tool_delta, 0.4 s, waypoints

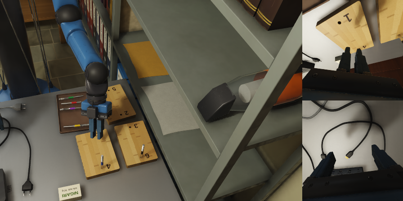R -450 936 615, 0 100 0, 91 0 42, 94. L -77 943 632, 5 85 -52, 95 -20 -24, 16. Camera 1035, 9 76 65, 99 -12 0

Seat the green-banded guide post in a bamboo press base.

R500500500 L555425457504534537499
